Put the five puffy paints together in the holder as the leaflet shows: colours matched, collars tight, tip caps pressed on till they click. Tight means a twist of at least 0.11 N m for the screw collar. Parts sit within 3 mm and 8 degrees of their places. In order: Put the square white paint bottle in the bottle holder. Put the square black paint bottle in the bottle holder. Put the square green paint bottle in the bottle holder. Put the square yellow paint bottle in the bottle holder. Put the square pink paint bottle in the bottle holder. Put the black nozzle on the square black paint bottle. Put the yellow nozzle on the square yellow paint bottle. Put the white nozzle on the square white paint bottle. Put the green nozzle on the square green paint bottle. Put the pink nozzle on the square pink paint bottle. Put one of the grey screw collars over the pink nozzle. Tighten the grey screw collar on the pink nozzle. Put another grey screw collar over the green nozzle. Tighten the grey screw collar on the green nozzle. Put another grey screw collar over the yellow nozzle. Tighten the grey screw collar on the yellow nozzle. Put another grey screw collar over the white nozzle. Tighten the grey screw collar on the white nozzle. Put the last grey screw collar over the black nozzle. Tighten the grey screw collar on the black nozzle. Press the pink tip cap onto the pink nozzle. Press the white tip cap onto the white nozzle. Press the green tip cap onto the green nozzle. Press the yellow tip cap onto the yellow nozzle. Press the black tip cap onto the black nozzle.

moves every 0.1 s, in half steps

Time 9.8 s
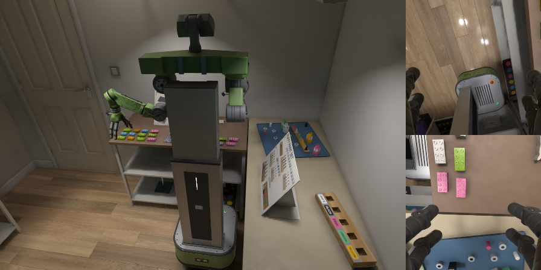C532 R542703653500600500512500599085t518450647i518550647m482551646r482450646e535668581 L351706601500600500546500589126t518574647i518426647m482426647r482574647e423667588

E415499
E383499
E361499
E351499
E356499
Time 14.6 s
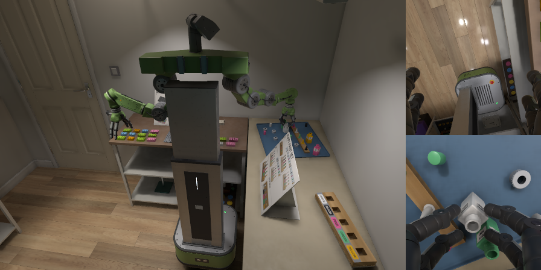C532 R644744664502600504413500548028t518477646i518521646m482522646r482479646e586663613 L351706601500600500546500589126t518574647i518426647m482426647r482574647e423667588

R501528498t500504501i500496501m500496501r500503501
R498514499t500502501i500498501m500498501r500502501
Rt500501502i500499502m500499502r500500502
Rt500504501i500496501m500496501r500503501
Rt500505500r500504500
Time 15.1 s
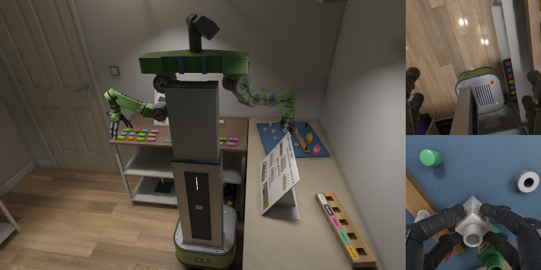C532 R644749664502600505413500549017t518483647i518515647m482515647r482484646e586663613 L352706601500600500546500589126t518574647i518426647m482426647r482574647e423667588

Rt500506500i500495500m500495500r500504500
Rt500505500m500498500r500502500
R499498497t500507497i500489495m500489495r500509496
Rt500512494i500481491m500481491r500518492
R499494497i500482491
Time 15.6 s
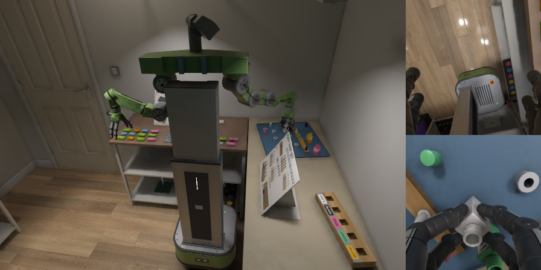C532 R644749664502600505413500549008t519487647i518511646m482512646r482487646e586664613 L352706601500600500546500589126t518574647i518426647m482426647r482574647e423667588

R501474498m500484493
R497452497500498500500m500484492
R482442485500494500500i500483492m500483492r500517493
R466446470498488499500t500512494i500482491m500482491r500518492
R459462466498486499500t499514493i500480490m500480490r500521490
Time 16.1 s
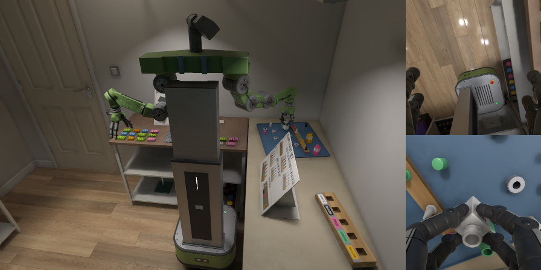C532 R641739661503600505411500545007t519488646i518511646m482511646r482487646e581666608 L352706601500600500546500589126t518574647i518426647m482426647r482574647e423667588

R464478470500486500500t499515493i500477489m500478489r500523489
R477492481
Rr500522489
hold
hold
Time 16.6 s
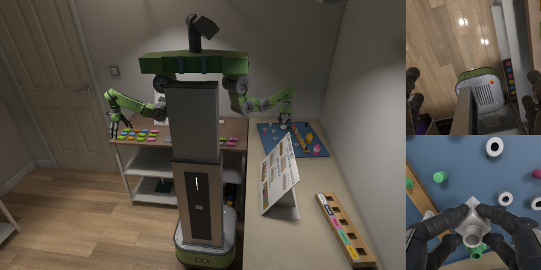C532 R636736657503600505408501539006t519488646i518511646m482511646r482488646e576669604 L351706601500600500546500589126t518574647i518426647m482426647r482574647e423667588

Re501488503 Le500502500 B500500499
B498502491
B495505475
B491509457
R498496495 B489512443
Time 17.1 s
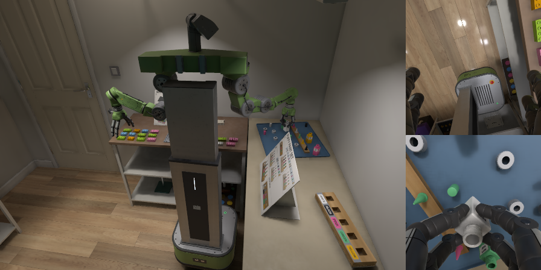C532 R640737650503600504410500544006t519488646i518511646m482511646r482488645e577667597 L352706606500600500550500587126t518574647i518426647m482426647r482574647e423667590

B487515434
B486516430
B486515432
B488513439
B491510452
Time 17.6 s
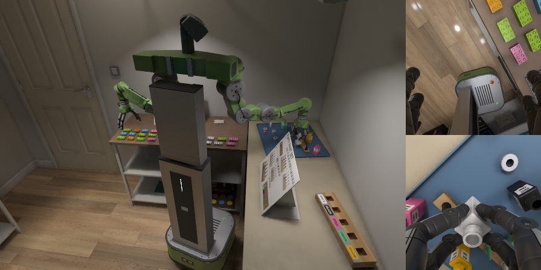C532 R648736601504600504424500565006t519488646i518511646m482511646r482488645e575667569 L358706631500600500570500571126t518574647i518426647m482426647r482574647e424667598

B494506469
B498503487
hold
hold
hold
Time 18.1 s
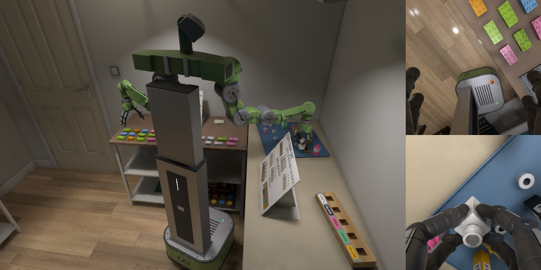C532 R648737591504600504427500569006t519488646i518511646m482511646r482488645e573668563 L361706637500600500574500567126t518574647i518426647m482426647r482574647e424667600

hold
hold
R498488482
R500482462
R500482426
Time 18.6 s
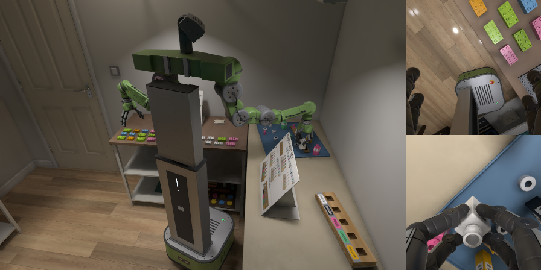C532 R648735588504600504427501569006t519488646i518511646m482511646r482488645e573668561 L361706637500600500574500567126t518574647i518426647m482426647r482574647e424667600

R500490394
R500494374
R500496366
R501496362
R501498362
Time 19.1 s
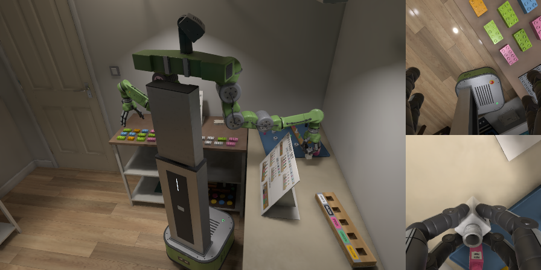C532 R648733557504600504427500569006t519488646i518511646m482511646r482488645e569670548 L361706637500600501574500567126t518574647i518426647m482426647r482574647e424667600

R501498362
R501498364
R503496364
R501498362e516482446
R501498362e520478442
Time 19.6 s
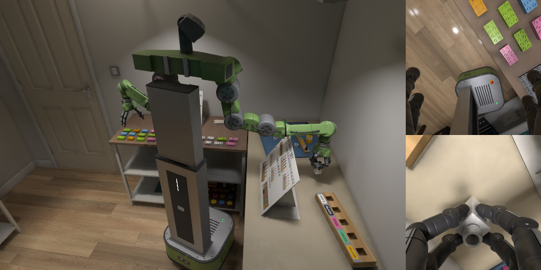C532 R648733522504600504427500569006t519488646i518511646m482511646r482488645e570668534 L361706637500600500574500567126t518574647i518426647m482426647r482574647e424667600

R501498364e522476440
R501498364
R503498368
R502504384
R500510406
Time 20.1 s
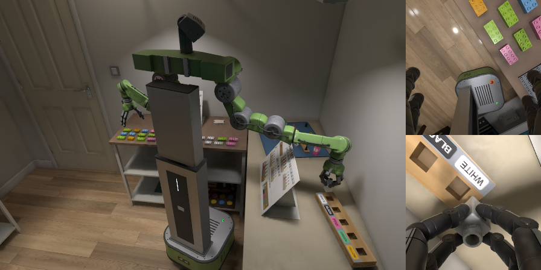C532 R649734488504600505427499569006t519488646i518511646m482511646r482488645e577661518 L361706637500600501574500567126t518574647i518426647m482426647r482574647e424667600

R498516440
R498520472
R498516494
hold
R500498502
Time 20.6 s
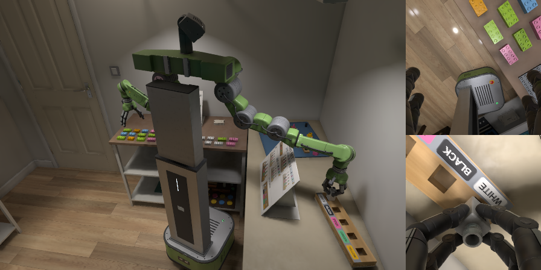C532 R649738480504600504427500569006t519488646i518511646m482511646r482488645e579660513 L361706637500600501574500567126t518574647i518426647m482426647r482574647e424667600

hold
hold
R500500506
R500500510
R500500512
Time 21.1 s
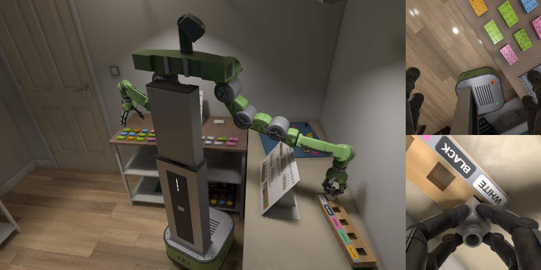C532 R649738481504600504427500569006t519488646i518511646m482511646r482488645e579660513 L361706637500600501574500567126t518574647i518426647m482426647r482574647e424667600

R498504508
R498508504
R498510502
R500508500
R498510500
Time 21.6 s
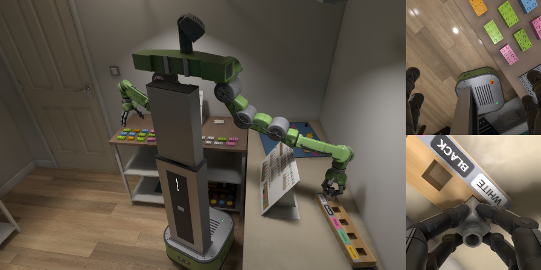C532 R649741482504600504427500569006t519488646i518511646m482511646r482488645e580661514 L361706637500600501574500567126t518574647i518426647m482426647r482574647e424667600

R498510500t499515493i501477488m501479490r501522489
R498510502
R498510502
R498510500
R498508500
